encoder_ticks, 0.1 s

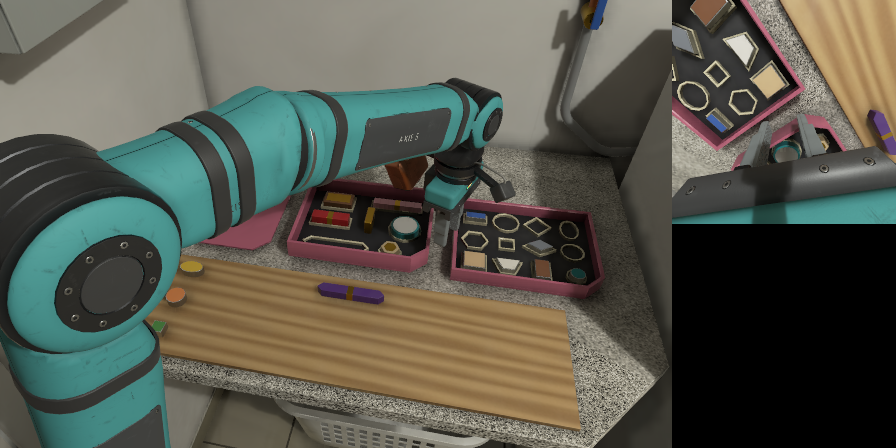R joints 36 5 105 0 70 -97, 572 -375 70, 0 -1 -100, -87 49 0, 37. Camera -86 -274 678, 73 10 -68, 11 -99 -2
2459,2106,3238,2044,2843,945,37

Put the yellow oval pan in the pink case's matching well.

2406,2054,3297,2051,2842,950,36
